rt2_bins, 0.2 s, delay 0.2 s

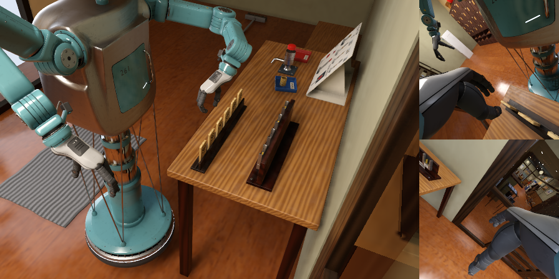R 317 -470 1147, 0 0 -100, 100 0 0, 96, tips 15 -12 123, 21 106 124, 4 106 125. L 403 48 1072, 0 0 -100, 44 90 0, 35, tips 15 -20 124, 23 -69 125, 6 -70 125. Base. Camera 786 -911 1810, -28 70 -65, 92 40 4

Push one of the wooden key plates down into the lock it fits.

0 128 128 128 128 128 128 0 128 128 128 128 128 128 128 128 128 127 137 102 128 128 57 169 128 131 129 128 126 128 128 126 128 128 128 128
